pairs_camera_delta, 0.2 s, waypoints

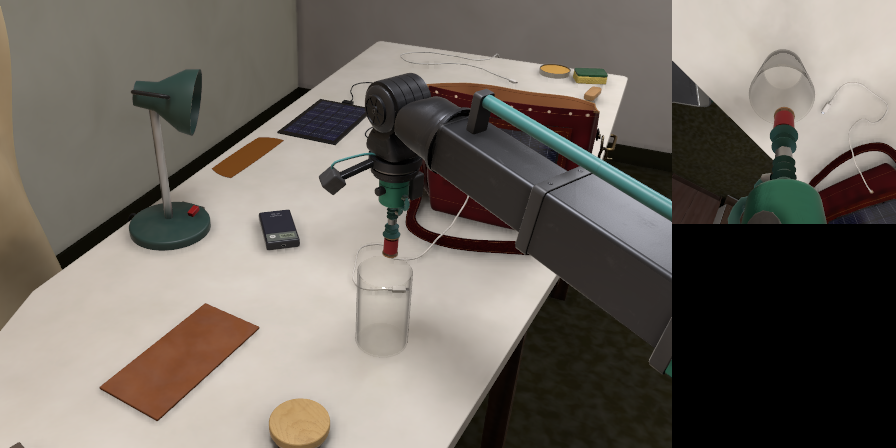R 77 15 958, 0 85 53, -61 -42 67, 0. Camera 709, 0 -85 -53

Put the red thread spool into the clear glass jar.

position x=+1 y=+2 z=+1
